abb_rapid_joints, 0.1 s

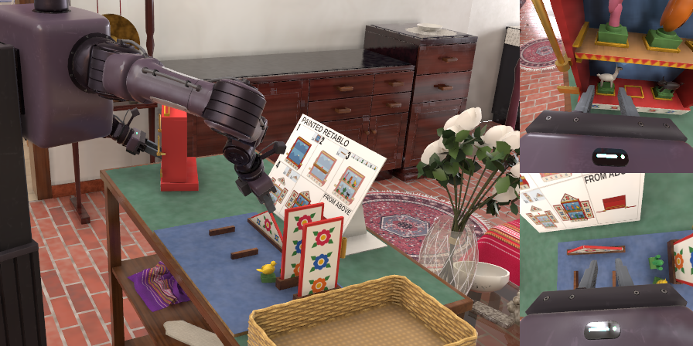R joints 78 82 -107 125 -35 -31 -49, 453 -288 156, 52 7 -85, -20 -96 -20, 32. L joints 28 61 -63 66 -3 28 -123, 590 372 64, 72 -51 -47, -58 -82 0, 43. Torso joints 828. Base. Camera -583 -1343 825, 64 67 -37, 73 -68 4
T_ROB_R: MoveAbsJ [78.4,81.8,-107.4,124.6,-34.7,-31.3,-49.3], vmax, fine, tool0;
T_ROB_R: g_MoveTo 31.9;
T_ROB_L: MoveAbsJ [28.1,60.6,-62.9,66.2,-2.9,28.0,-123.2], vmax, fine, tool0;
T_ROB_L: g_MoveTo 42.6;
Set_torso [827.7];
Set_base [0.0,0.0,0.0];

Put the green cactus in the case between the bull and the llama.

T_ROB_R: MoveAbsJ [78.6,84.8,-105.0,126.4,-38.0,-31.0,-33.1], vmax, fine, tool0;
T_ROB_L: MoveAbsJ [24.7,66.1,-61.6,71.4,-0.8,28.6,-121.2], vmax, fine, tool0;
Set_base [-0.2,0.1,0.0];
